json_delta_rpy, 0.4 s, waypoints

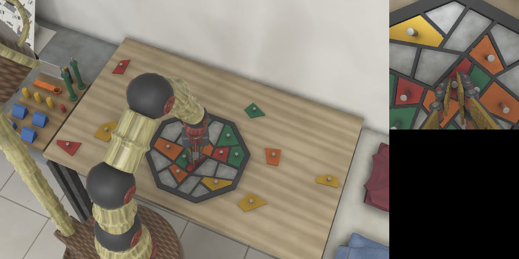R 464 55 39, 0 0 -100, -63 77 0, 11. Base. Camera -194 -434 1550, 42 32 -85, 59 -81 -1

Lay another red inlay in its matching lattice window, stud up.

{"arm": {"position": {"x": -0.7, "y": 0.2, "z": -6.2}, "rotation": {"roll": 0.0, "pitch": -0.2, "yaw": 0.0}, "grip": 0.19}}
